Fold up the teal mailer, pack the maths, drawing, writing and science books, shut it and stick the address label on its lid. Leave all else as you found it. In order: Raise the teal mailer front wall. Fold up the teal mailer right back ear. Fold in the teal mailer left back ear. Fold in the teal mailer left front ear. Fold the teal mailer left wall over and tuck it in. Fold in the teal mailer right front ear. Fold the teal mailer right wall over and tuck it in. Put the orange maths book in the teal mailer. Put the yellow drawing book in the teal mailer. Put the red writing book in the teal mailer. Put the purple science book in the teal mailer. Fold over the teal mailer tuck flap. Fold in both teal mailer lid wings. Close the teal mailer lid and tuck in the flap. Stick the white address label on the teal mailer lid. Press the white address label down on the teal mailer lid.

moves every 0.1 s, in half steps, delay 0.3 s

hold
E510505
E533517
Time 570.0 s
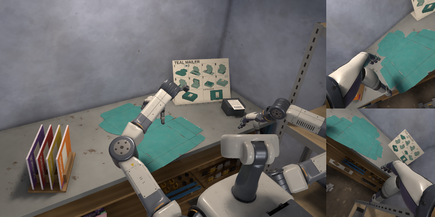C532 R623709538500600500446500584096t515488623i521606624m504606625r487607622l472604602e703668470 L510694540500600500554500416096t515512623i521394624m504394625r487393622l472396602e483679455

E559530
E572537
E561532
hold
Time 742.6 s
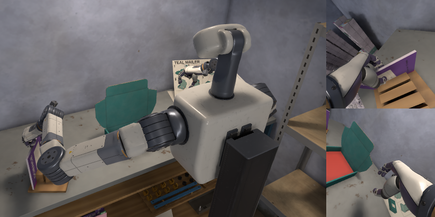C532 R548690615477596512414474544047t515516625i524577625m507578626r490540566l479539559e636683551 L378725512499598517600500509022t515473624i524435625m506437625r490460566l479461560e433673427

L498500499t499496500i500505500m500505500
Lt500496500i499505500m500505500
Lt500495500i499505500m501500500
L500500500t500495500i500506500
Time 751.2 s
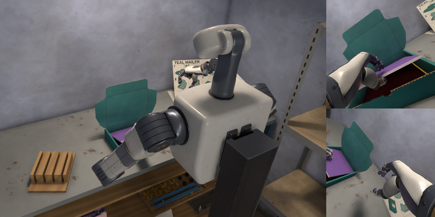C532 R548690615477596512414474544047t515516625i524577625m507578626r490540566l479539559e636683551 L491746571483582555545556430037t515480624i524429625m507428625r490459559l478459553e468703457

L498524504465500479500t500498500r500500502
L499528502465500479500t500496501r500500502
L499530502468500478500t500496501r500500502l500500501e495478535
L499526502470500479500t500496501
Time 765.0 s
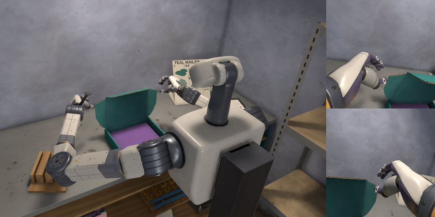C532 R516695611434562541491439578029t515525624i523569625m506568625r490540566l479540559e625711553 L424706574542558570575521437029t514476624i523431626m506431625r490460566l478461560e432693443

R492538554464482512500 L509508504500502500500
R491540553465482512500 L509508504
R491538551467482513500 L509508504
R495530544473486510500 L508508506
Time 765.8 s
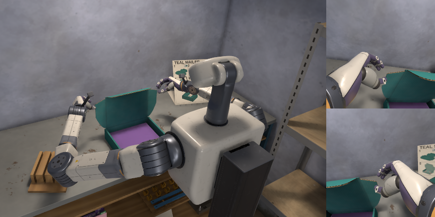C532 R514708629420559495477477595029t515525624i523569625m506568625r490540566l479540559e627696562 L427709575543558569574521436029t514476624i523431626m506431625r490460566l478461560e433694444

hold
hold
R491508496t500505500i500496500m500495500 L508508506498498499500t501494500i500506500m500505500
R482516492 L517516510498496499500
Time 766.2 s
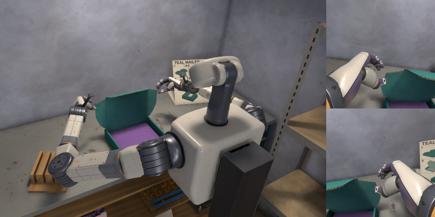C532 R514709630419558492476480595029t515525624i523569625m506568625r490540566l479540559e626694563 L427709576543558569574521436029t514476624i523431626m506431625r490460566l478461560e433695445

R472526485t500505500m500495500e483512499 L528526515i500507500m500505500
R467530480t500504500i500496500m500495500 L533530520t500496500i500506500m500505500
R466532478t500504500m500495500 L534532522t500496500i500506500m500505500
R470528479t500504500i500496500m500495500 L530528521t500496500i500507500m500505500
R480520486t500504500i500496500m500495500 L520518514t500496500i500507499m500505500
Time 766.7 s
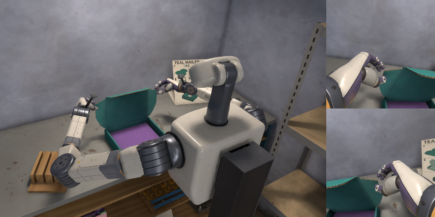C532 R511711628419558492476480595020t515529624i523565625m506564625r490540566l479540559e624696563 L430711577542559569575520437018t515470624i523437626m506436625r490460566l478461560e435697446

R487512490498502499500t500504500i500496500m500495500 L514512507t500496500i500507499m500505500
R494506493499506497500t500504500i500496500m500495500 L510504502499494497500t500496500m500506500
R497502492498512499500t499504500i500496500m500495500 L510502498496486498500t500501500i500499500m500506500
R501500489496522498500t500499500i500496500 L511502496496478498500t500493497i499503498m500502498r500500499
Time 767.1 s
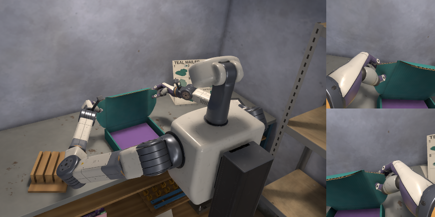C532 R505717625419558492476480595010t515534624i523560625m506557625r490540566l479540559e620700562 L436717581542559569575520437007t515466624i524445626m506442626r490460566l478461560e438702450

R501502487495528497500i500496500m500500499 L511502494496470498500t502485495i498507497m499504496r500500497l501500497
R501500487495532497500t501505499i500499500m500497498 L514502493495466496500t502480492i498509496m499506495
R500500487495534497500t501514496i499498499m500493497r500501498l500500498e471544473 L512500493495466496500t503482493i498508497m499507496r500500497e538540518
R501500485495536497500t502521493i499494497m499490496r500500497e467538476 L511500494495466496500i498508497r500500497l501499497e536532521
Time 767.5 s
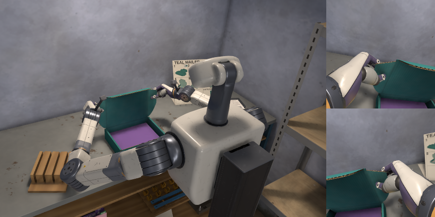C532 R504717623419559497484482597003t515537625i523556625m506553626r490540566l479540559e619705559 L437717581537559572580518443001t515464624i524448625m507448626r490460566l478461560e442707450

R501500485493536497500t503521492i498493497m499488494r500500497l501500497 L513500495495464496500m500508496r500500497e536528526
R498498486489532499500m498487493r500500497 L515498496493466490500r500500497
R496498485484530501500i499495498r500500497l501500498 L517498497493470486500r500500497l500500498
R494498484479528503500r500500497l500500498 L518498500493472481500
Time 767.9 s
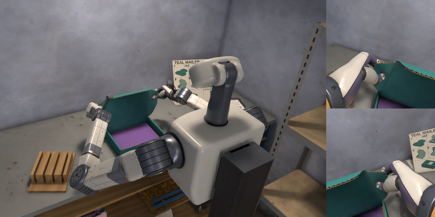C532 R505717621421560513505485599000t515538624i523553625m507554626r490540564l479540558e613714554 L439718579523561576591514462000t514462623i523449625m506447624r490460562l479461556e449715453

R494500484474526503500m501485492r500500497l500500498 L522498501492474479500m498510495r500499498l500500498
R492500483474524503500 L523498502493474477500
R489500481476524504500t507517494m500482491r500501497l500501498 L525498503495474478500t506485495m498512494r500499498l500499499
R486500478481526507500 L527498504499474479500t508487496m499514493r499499499l500499499
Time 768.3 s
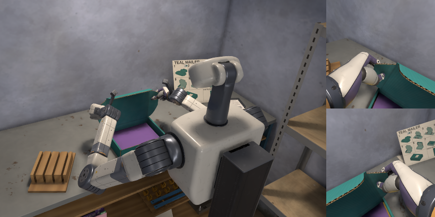C532 R505717619425562523525495597000t512540624i523552624m503556627r490540561l479540555e606718551 L440718578512563577598504481000t513461623i523450625m507445625r490460559l479460553e455718458

R483500474485528508500t509515494m497483491l500501498 L531500506502472481500m499516492r499499499e533504538
R481504474484530510500 L533500509503470484500e527498537
R479506475486530511500t512515494r499501499l500501499 L537502511505470485500t509489496i498509496r500498499l500499499e530498536
R483508470491528514500 L537504506509472486500
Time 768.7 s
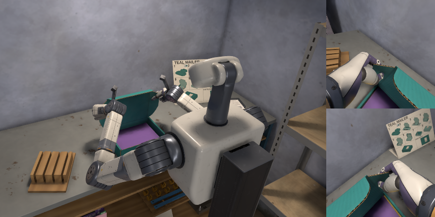C532 R505717617427563527542510590000t509543623i523551624m503558628r490541558l479541553e598719550 L443717577507564577599490499000t511458622i523450625m506442626r490459557l479459552e460719464

R489512462497524516500t509515494i498492497r500502499 L540508495513476491500t508486494i497511495m502511494
R504520449507512519500e518536462 L544518477520488500500
R515530441517502521500e553544454 L546526462527498508500
R523542438523494522500 L548536454530506512500
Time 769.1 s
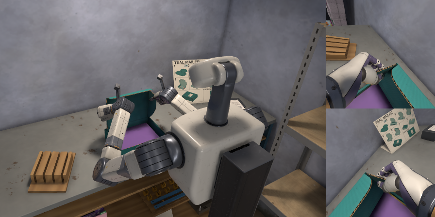C532 R503717614430561537559520579000t513542623i524554625m505556626r490541556l478542551e590722546 L447718578497561579596480519000t514461623i525448625m504446625r490457556l478458551e466720470

R523550438526492521500 L547544456531508514500
R518556442524490520500 L542550458531510514500t504486495e512540408
R517560446524490520500 L540554461530510516500e511532410
R513564453524488520500 L536558466528510515500e513526420
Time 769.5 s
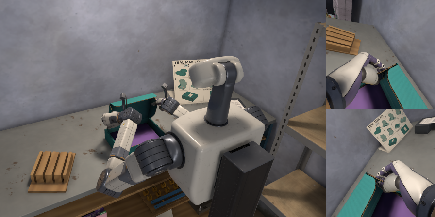C532 R508720605426546548561519577000t514541624i524555625m505556627r490543556l478542551e598729537 L453721570489547587595480522000t516460623i525446626m508445625r490457556l478458550e470728460

R511566459522488519500e552524432 L533560471526510515500e531528429
R510558469516490512500e531522433 L524554476516510512500t505487495m497514493e543526441
R508546479510492502500e518514451 L516542481507508510500e544522459
R503528488t504515494m499481490 L510526489e524512476
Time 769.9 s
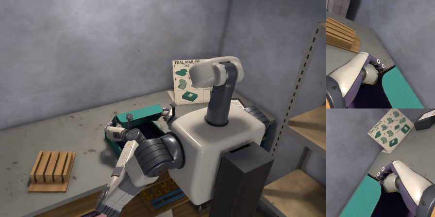C532 R513728597419527553557511581000t515541623i524555625m505557627r490543556l478542551e612736525 L458729561488527595598488516000t515460623i525446626m508444625r490457556l478458550e472735443

Rm499480489 Li495515494m498513494
L504508497
Rt498516494m495482490
hold
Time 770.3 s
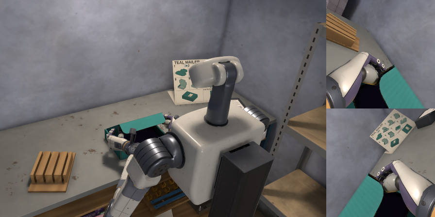C532 R516736593417517553555505584001t518540624i524556625m508557627r490543556l478542551e616739515 L460736558488518598599495513001t518461623i525446626m506445625r490457556l478458550e480739434

R497508496t500508497i499495498m499491496
Rt502500500i501500500m507499500 Lt502485495i498514494m501511494
Rt501498500i500503500m507503500
Rt500496500i500504500m504505500
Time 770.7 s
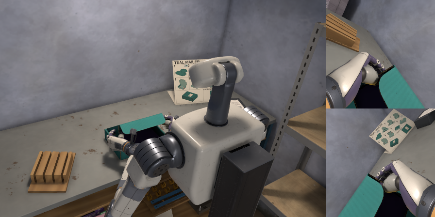C532 R516736593417517553555505583001t518540624i523555625m502556627r490543556l478542551e616740515 L460736557487517598599495514001t517462624i523446626m505445625r490457556l478458550e480739434

Rt498489500i500509500m502513499r500499502l500499501 Lt500485495
R498500499500498500500t497476500i500520499m500521497r500497503l500500503
Rt497468501i499529500m499528498r500498506l500499504
R500500500t497473500i499528499m498525499r500499504
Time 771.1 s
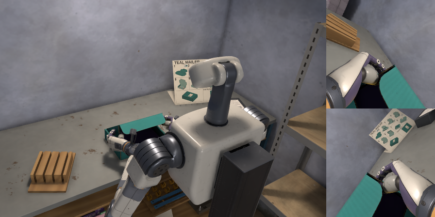C532 R516737592417518552554506584007t519537624i524559625m509559627r490543556l478542551e617739515 L460736557487518598599495514001t519462624i524446626m507445625r490457556l478458550e480739434

Ri500516500m497515501r500500503l501498505 Lt499485495
Rr500500502l501498503
Rm498500500r500500502l501499503
Rr500500502
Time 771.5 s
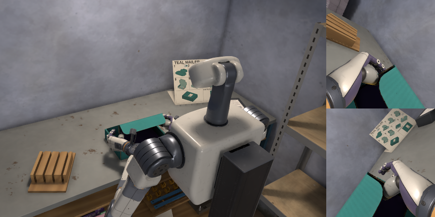C532 R516737592416518551553506585059t516510625i524583626m509585625r490540561l478541555e617739515 L460736557488518598599495514001t518462624i524447626m507445625r490457556l478458550e480739434

Rr500500502
Rr500500502l500500501
R502500496 Lt498485495m499510495
R505498494
R511496485
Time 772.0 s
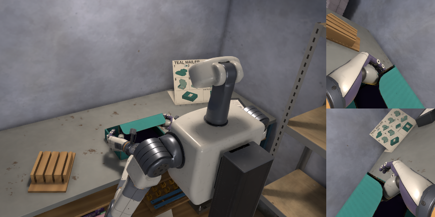C532 R516737592416518551553506585079t515500624i524594625m506594625r491540565l479539559e617739515 L460736557488518598599495514001t518462624i524447626m507445625r490457556l478458550e480739434

R517492473
R525490461
R531490453e537498473
R538486452499498497500e550492479
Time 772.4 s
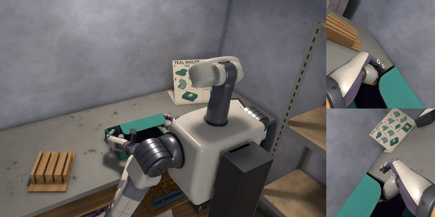C532 R517736590416518551553506585079t515500624i524594625m506594625r491540566l479539560e618739514 L460736557488518598599495514001t517462624i524447626m507445625r490457556l478458550e480739434

R547478456499494493500e562484491
R552472478499488484500e572472516
R549468508498482475500e576454554
R543464531498476471500e576436582
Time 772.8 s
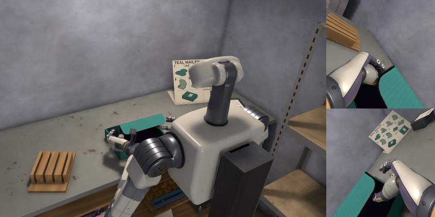C532 R523734581416520550552506585079t515500624i524594625m506594625r491540566l479539560e625739510 L460736557488518598599495513001t517462624i524447626m507445625r490457556l478458550e480739434

R541462539497474468500e573422594
R536462537497474468500e566414591
R527462532498474466500
R507464523498474466500 Lt498486495i496514493
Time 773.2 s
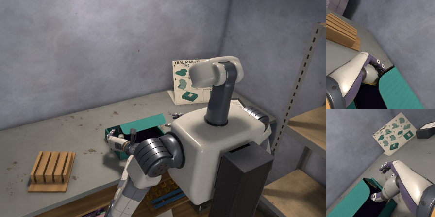C532 R533728582415534539541499591079t515500624i524594625m506594625r491540566l479539560e639731518 L461736557488518598599495513001t517462624i524447626m507446625r490457556l478458550e480739434

R487464514496476465500
R470466503496476467500
R461464499497474468500
R457466497497474468500
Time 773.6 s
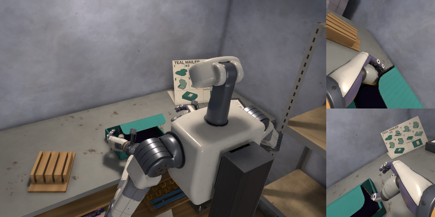C532 R537722587419554524524493597079t515500624i524594625m506594625r491540566l479539560e650715534 L461736557488518598599495513001t517462624i524447625m507446625r490457556l478458550e480739434

R454466498498476466500
R453466498496476465500
R453466496496474467500
R453466496496474467500
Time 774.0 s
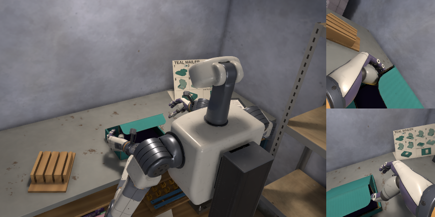C532 R531716587428569512508492599079t515500624i524594625m506594625r491540566l479539560e643707547 L461736557488518598599495513001t516462624i524447625m507446625r490457556l478458550e480739434

R453466496497476468500
R452472495497476468500
R448484493498474466500
R443500489498474466500
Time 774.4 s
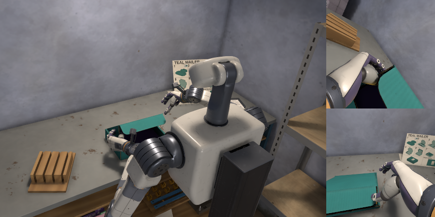C532 R521710586448585497487495599079t515500624i524594625m506594625r491540566l479539560e629702558 L461736557488518598599495513001t516462624i524447625m507446625r490457556l478458550e480739434

R438518482497476468500e413476521
R436532477497476468500
R434538476497476468500
R434540476497476468500
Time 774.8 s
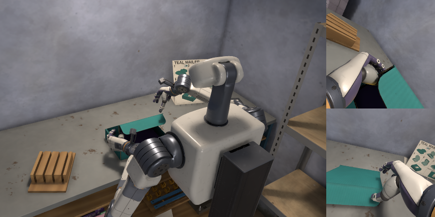C532 R512708584469594489470502595079t515500624i524594625m506594625r491540566l479539560e613697565 L461736557488518598599495513001t516462624i524447625m507446625r490457556l478458550e480739434

R434542476497476468500
R438540477498476471500
R448534480498480475500
R465522486500486482500
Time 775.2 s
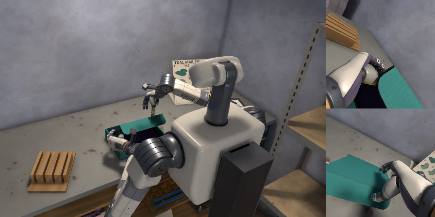C532 R500715579493598483456512589079t515500624i524594625m506594625r491540566l479539560e595693567 L461736557488518598599495513001t516462624i524447625m507446625r490457556l478458550e480739434

R484510492
hold
hold
R507510490500502500500 Lt498489497i497511496m499507497
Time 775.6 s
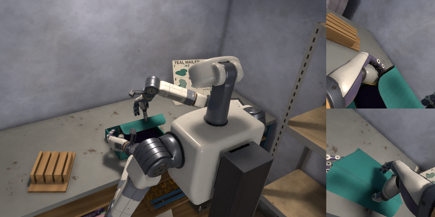C532 R491721575511598482448521583079t515500624i524594625m506594625r491540566l479539560e580691565 L461736557488518598599494513001t516462624i524447625m507446625r490457556l478458550e480739434

R512520479 Lt499496499i499504499m500502499
R514526476505502503500 Lt500501500i500499500m500499500
R511524481508500506500 Lt500503500i500497500m500497500
R508516488 L504502495t501505500i500496499m500495500
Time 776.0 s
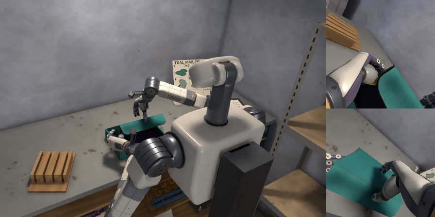C532 R492722574511598482448521583079t515500624i524594625m506594625r491540566l479539560e580691565 L461736557488518598599494513001t516463624i524447625m507446625r490457556l478458550e480739434

L508500488500502500500t500518500i501480500m500482500r500502503l500502504
L513496477t500525500i500475499m500477500r500503504l500501503
L520492467t499517500i499481500r500501505l501502505
Rt500501501 L525488456t499507500m499492500r500501503l501501502
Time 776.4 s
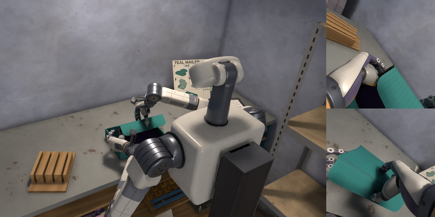C532 R494726571508599486448516584080t515499624i524594625m506594625r491540566l479539560e583695564 L461737557490519598599494512011t516467624i525442625m507441625r490457556l478458551e480739433

L528488454l500500502e506502459
L520492467r500500502l500500502e502500472
Ri499500500m500500501 Lr500500502
Ri499499500m500499500 Lr500500502
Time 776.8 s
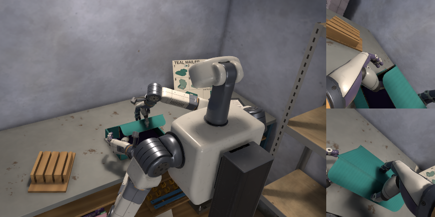C532 R494726571508599486448516584080t515499624i524594625m506594625r491540566l479539560e583695564 L465735550490519598599494512052t515487624i524420625m507420625r490459561l479460555e481740428

Rt500504500i500497500m500497500r500500499l500500499 Lr500500502l500500502
Rt500506501i500496501m500496500r500500498l500500498 Lr500500502
R502504496505500503500m500496500l500500497 L509496485497502501500t500495500i500505500m500505500r500500502l501501502
R504510491512500508500t500506500i500497500m500495500r499501498 L522490457495506502500
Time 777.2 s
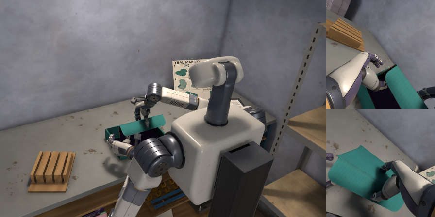C532 R494726571508599486448516584080t515499625i523594625m506594625r491540566l479539560e583695564 L467734547490519598599494511052t515487624i524419625m506420625r490460564l478460557e482740424

R509516486519500511500i500497500e529514500 L520486448489514506500t500495500i500505500m500505500
R510522483524502516500e531516499 L502486463481522509500t500496500i500505500m500505500
R509528485529502518500t501505500i500496500m500496500e536524495 L483486485474526512500t501496500i500505500m500505500
R508532488535500521500t500505500i500495500m500496500 L473488496472528513500t500496500i500505500m500505500
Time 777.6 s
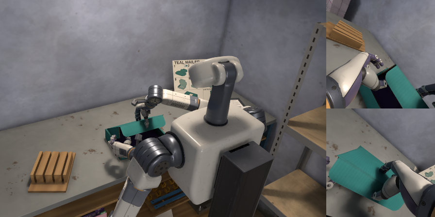C532 R494727570505599491448510584075t515502625i523592626m506592625r490541563l479539557e585696564 L470734542492521597599495509044t514483624i524424625m506424625r490460566l479461560e481740421

R506532492536500521500t501505500m500496500 L472488498470528512500t500496500i500505500m500505500e407446492
R505528494534500522500t501506500i500496500m500496500 L474488494470528512500t500496500i500505500m500505500e408440494
R502524496530500521500t500506500i500496500m500496500 L477488493470528512500t500496500i500505500m500505500e413436497
R501524498525500516500t500506500i500496500m500496500 L476486495470528512500t500496500i500506500m500505500
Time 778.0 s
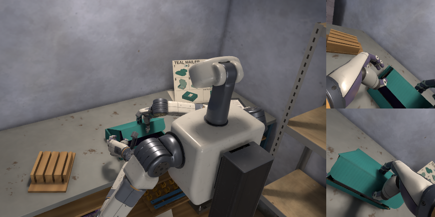C532 R495732568493599512448486584066t515506625i524587626m506588625r490541563l478539557e591700563 L467731538506537593600504492033t515478624i524430625m506430625r490460566l479461560e469733415

R497522501519500511500t500507500i500496500m500496500 L475488497470528512500t500496500i500506500m500505500
R497524507510500507500t501507500i500496500m500496500 L475488497470528512500t500495500i500506500m500505500
R496526509508500506500t501507500i500496500 L475490497470528512500t500495500i500506500m500505500
R500528504510500507500m500497500 L475488497470530512500t500495500i500506500m500505500
